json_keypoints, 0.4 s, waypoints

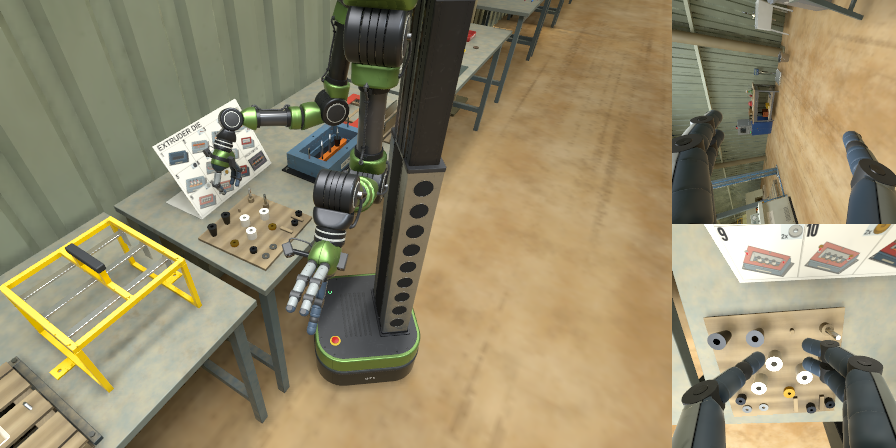R 509 -67 991, 0 -1 -100, -55 -84 1, 40, tips 0 -29 145, 12 28 147, -12 27 146. L 261 664 1246, 36 87 -34, -13 -32 -94, 126, tips 0 75 145, 12 -74 147, -12 -74 147. Base. Camera 252 1067 1846, -8 -73 -68, -100 10 1
{"right": {"points": [509.3, -65.1, 1111.3, 525.1, -41.8, 990.8, 492.4, -91.8, 991.7], "thumb": [0.0, -29.3, 145.0], "index": [11.5, 27.8, 146.7], "middle": [-11.5, 27.5, 146.5]}, "left": {"points": [218.0, 559.5, 1286.9, 251.4, 640.8, 1177.3, 270.2, 686.9, 1314.6], "thumb": [0.0, 75.2, 145.4], "index": [11.5, -74.1, 146.5], "middle": [-11.5, -74.1, 146.5]}, "base": [0.0, 0.0, 0.000]}

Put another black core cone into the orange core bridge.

{"right": {"points": [531.2, -17.1, 1059.2, 542.5, 10.4, 939.1, 520.2, -45.5, 939.3], "thumb": [0.0, -28.9, 145.0], "index": [11.5, 28.8, 146.6], "middle": [-11.5, 27.5, 146.4]}, "left": {"points": [217.9, 559.9, 1286.4, 251.4, 641.3, 1177.0, 270.0, 687.3, 1314.4]}, "base": [0.1, 0.0, 0.000]}
